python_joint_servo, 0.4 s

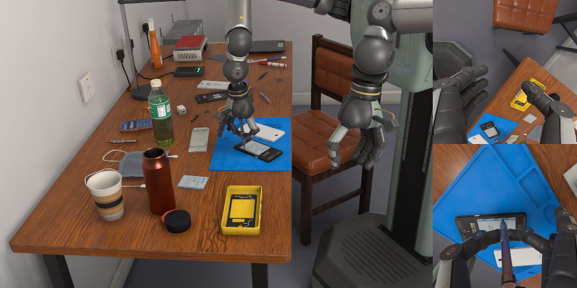R joints 112 30 -126 107 -64 14 -128, 494 -182 58, -6 -3 -100, 36 -93 0, 5, tips 0 -13 129, 23 81 144, 0 10 131, -23 81 144. L joints 139 55 -126 125 -76 15 -26, 472 291 216, 18 0 -98, 98 -1 18, 52, tips 0 36 145, 23 -34 146, 0 -34 146, -23 -34 146. Torso joints 629. Base. Camera 1056 971 770, -33 -80 -49, -90 42 -8
right.servo_j([1.952, 0.529, -2.195, 1.866, -1.116, 0.243, -2.240])
right.gripper.move(0.005)
right.move_thumb(0.000, -0.013, 0.129)
right.move_index(0.023, 0.081, 0.144)
right.move_middle(0.000, 0.010, 0.131)
right.move_ring(-0.023, 0.081, 0.144)
left.servo_j([2.429, 0.964, -2.203, 2.186, -1.318, 0.263, -0.449])
left.gripper.move(0.052)
left.move_thumb(0.000, 0.036, 0.145)
left.move_index(0.023, -0.034, 0.146)
left.move_middle(0.000, -0.034, 0.146)
left.move_ring(-0.023, -0.034, 0.146)
torso.move(0.629)
base.move(0.000, 0.000, 0.000)

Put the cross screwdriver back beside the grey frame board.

right.servo_j([1.875, 0.620, -2.088, 1.882, -1.166, 0.198, -1.383])
right.gripper.move(0.000)
right.move_thumb(0.000, 0.008, 0.112)
right.move_index(0.023, 0.082, 0.144)
right.move_middle(0.000, -0.023, 0.098)
right.move_ring(-0.023, 0.082, 0.144)
left.servo_j([2.428, 0.963, -2.203, 2.186, -1.317, 0.261, -0.449])
left.move_middle(0.000, -0.034, 0.147)
left.move_ring(-0.023, -0.034, 0.147)
